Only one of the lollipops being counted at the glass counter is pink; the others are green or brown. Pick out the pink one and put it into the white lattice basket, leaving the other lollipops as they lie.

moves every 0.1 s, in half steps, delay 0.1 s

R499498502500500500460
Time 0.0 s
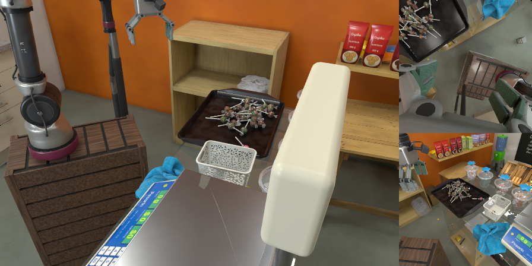C534 R460587514500600499407500464112

R509506497498500499460
R526516489497500498460
R549530479492498497500
R567540470489498495500
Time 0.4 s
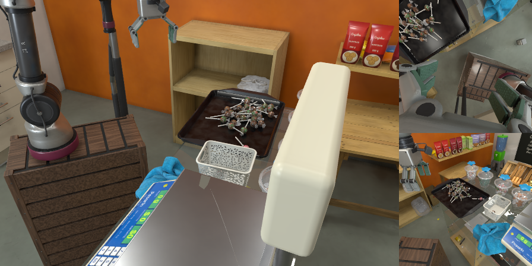C534 R464590512501600498407500464106

R583550463487498494460
R594556458487498491460
R599560454485498490460
R597562453484498492460
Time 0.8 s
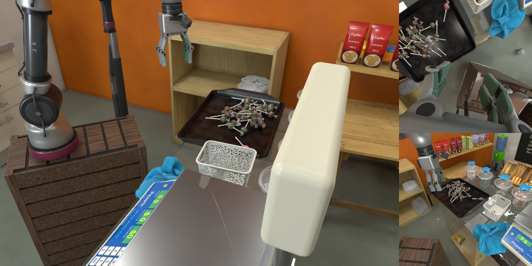C534 R483602503505599489407500462072

R599564454484498492460
R597564453485498490460
R594566454485496490477
R593568453484496492500
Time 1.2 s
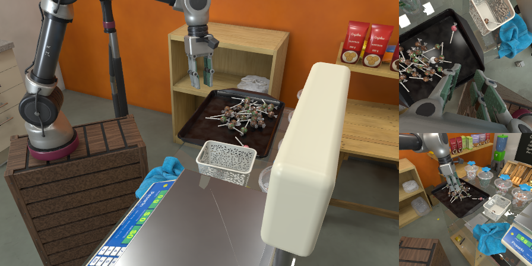C534 R504616493509597478408500461031

R591572454484498492500
R588574452485498490500
R578570457487498491500
R561562465492498495500
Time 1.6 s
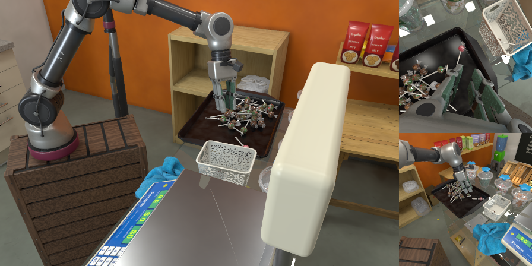C534 R524633482513594469409499459024

R542548475
R528532482
R514516490498500496500
hold
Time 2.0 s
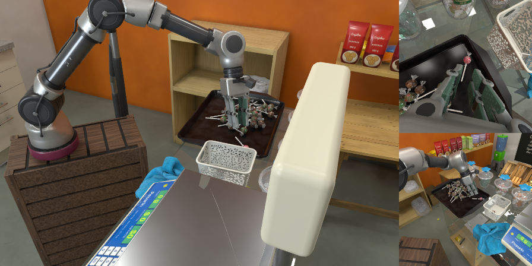C534 R532643477514593466409499459024

R499496502
hold
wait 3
R494494501
R494492501
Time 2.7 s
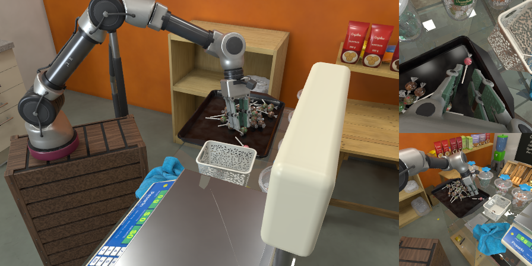C534 R533643477515593466409500459024

hold
hold
hold
R493512503500498500500
R491528506
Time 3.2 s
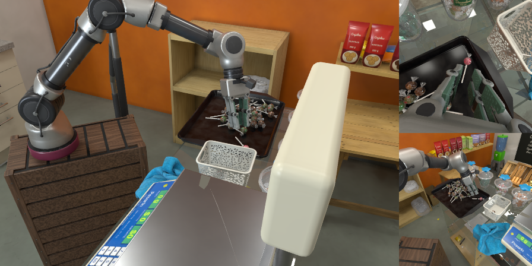C534 R533643477515593466409500459024

R494540501500498500500
R498544496500496500500
R500538493
R500528493
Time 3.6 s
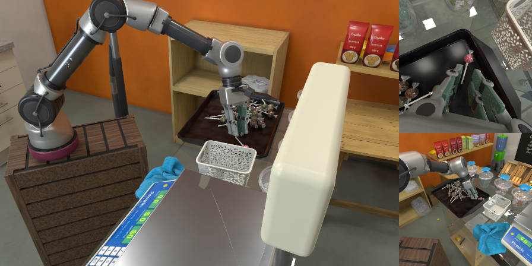C534 R532651477516593466410500457024

R499516494
R499508497
hold
hold
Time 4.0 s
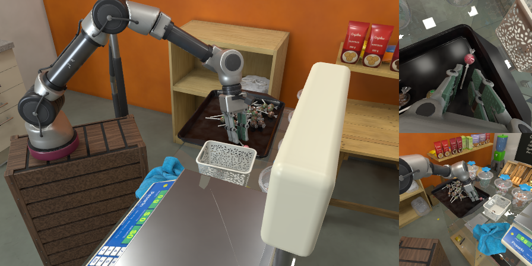C534 R532656475516593466410500456024

hold
R497496501500500500476
hold
hold
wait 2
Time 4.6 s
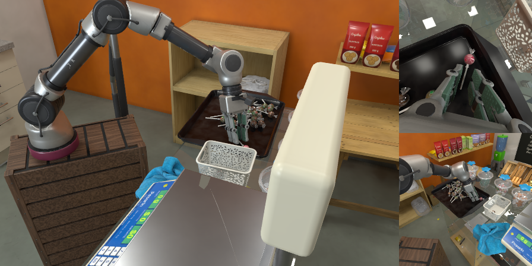C534 R532656475516593466410500456021

hold
hold
hold
R497488501
R497476501
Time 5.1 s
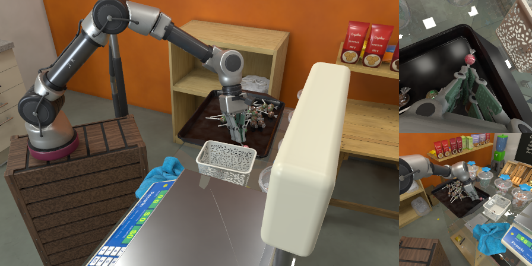C534 R533656475516593466410500456002

R497454498503500499500
R495434492506502502500
R492418478513502506500
R490408460521504509500
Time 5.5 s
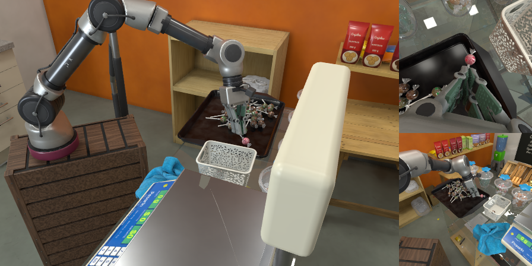C534 R532646474515594469410500457002

R486410436525504509500
R483424420527504510500
R480444406527504510500
R477462395526506512500
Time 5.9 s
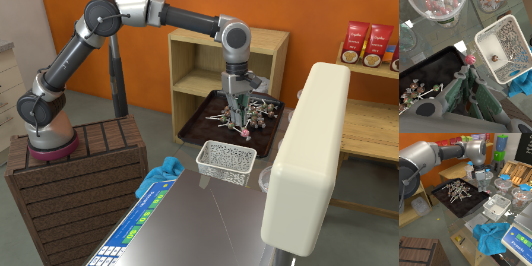C534 R529629459508599487408502460002

R478476398524506511500
R480488409521504509500
R483494427516502508500
R488498449512502508500
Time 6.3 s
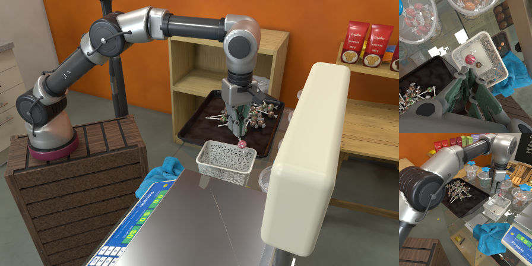C534 R525625439501600503407502464002

R492500471
R493500488502500501500
hold
R497496501
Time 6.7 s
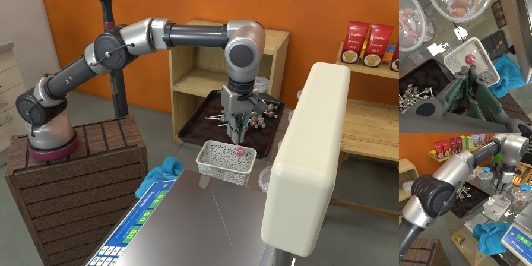C534 R524625433499600507407501464002

hold
hold
R496512502
R494530501502500501500
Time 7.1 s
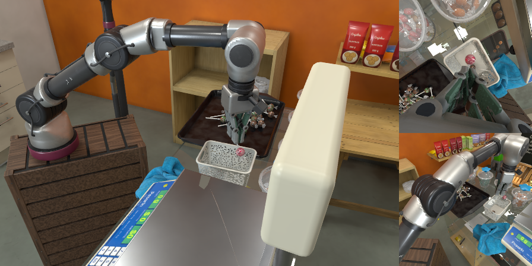C534 R524625433499600507407501464002

R494550501
R494562501501500503500
R494566501
R497564501
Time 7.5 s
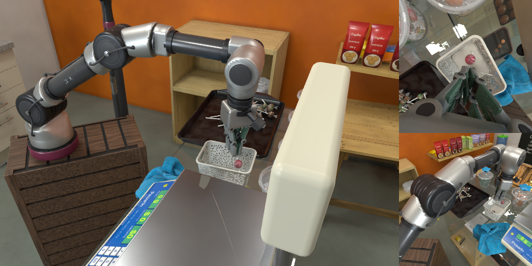C534 R523638433497600508407500464002

R497550501
R497534501
R497520501
R496512502
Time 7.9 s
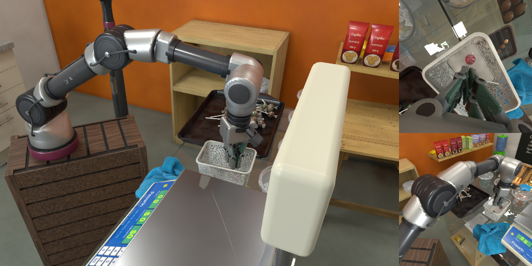C534 R523648433497600508407500464002

R496504502
hold
hold
R497496501500502500510
R497496501500502500508
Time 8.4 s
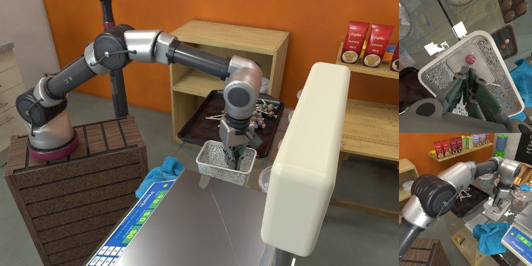C534 R523650433497600508407500464002

R497496501500500500500
hold
hold
hold
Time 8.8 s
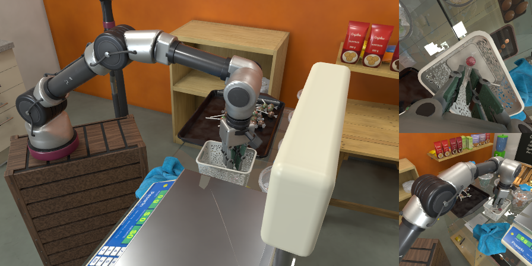C534 R523650433497600508406500465015

R499488502
R499472502
R497450501
R496430502
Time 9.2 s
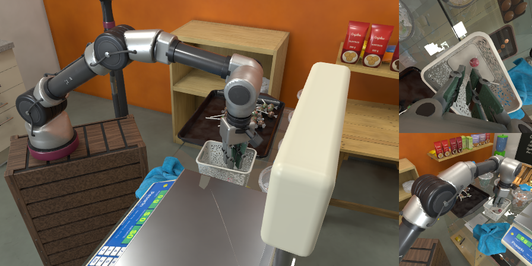C534 R523647433497600508406500465014

R493412503498500499500
R490398505497500498500
R476396511492500497500
R458404518491500496500
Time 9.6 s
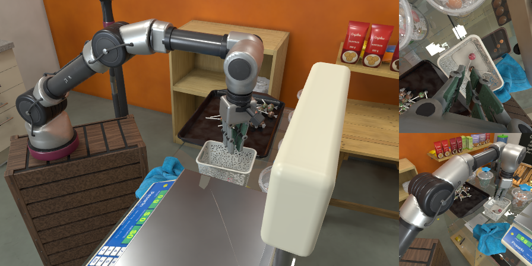C534 R522630433498600507406500465014

R448420521492500497500
R452442519494500498500
R468468513496500500500
R484484506
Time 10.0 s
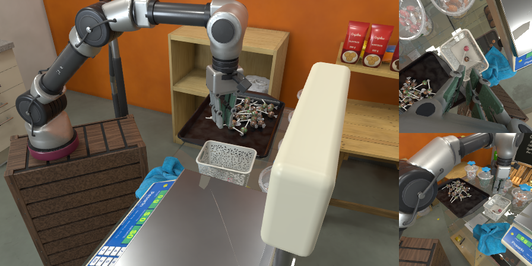C534 R514613437500600501406500465014

hold
hold
hold
hold
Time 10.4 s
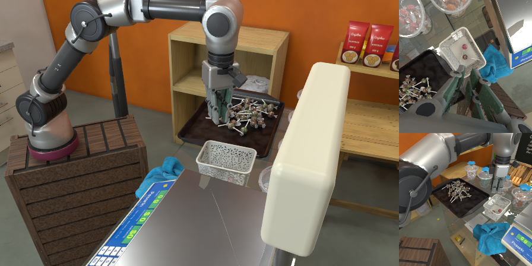C534 R512612438500600500406500465014

hold
hold
hold
hold
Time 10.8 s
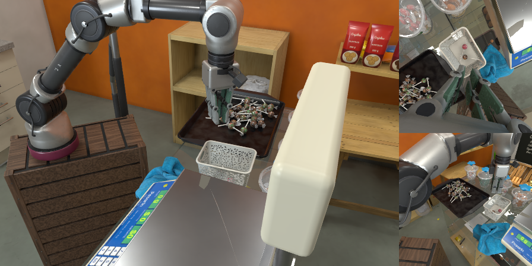C534 R512612438500600500406500465014

hold
hold
hold
hold
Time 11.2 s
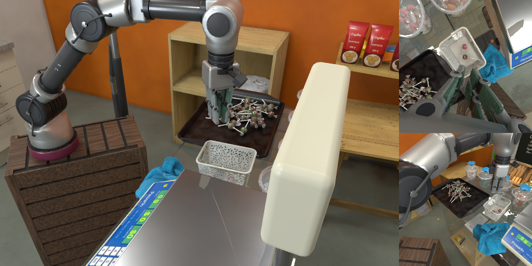C534 R512612438500600500406500465014

done
